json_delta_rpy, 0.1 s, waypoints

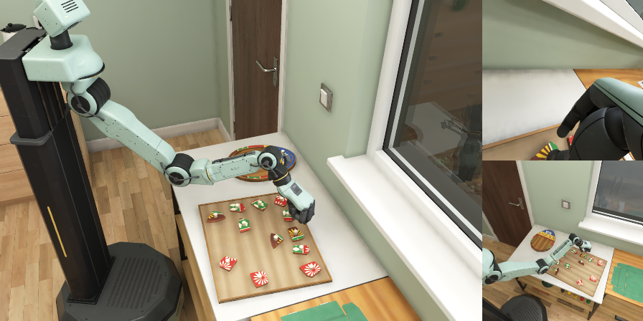R 819 -105 837, 0 0 -100, 87 -50 -1, 10, tips 20 35 149, 21 77 150, 8 52 89, -13 49 79. Base. Camera 762 -1345 2025, -10 79 -60, 99 11 -2

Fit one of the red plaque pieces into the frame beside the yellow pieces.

{"arm": {"position": {"x": 26.2, "y": -106.8, "z": -6.7}, "rotation": {"roll": -0.1, "pitch": -0.1, "yaw": -2.2}, "grip": 0.08, "thumb": {"thumb_x": -0.1, "thumb_y": -0.2, "thumb_z": 0.0}, "index": {"index_x": 0.7, "index_y": -0.5, "index_z": 0.0}, "middle": {"middle_x": -0.1, "middle_y": 0.1, "middle_z": 0.4}, "ring": {"ring_x": 0.0, "ring_y": 0.0, "ring_z": 0.1}}, "base": {"forward": 0.3, "left": 0.0, "turn_left": 0.1}}
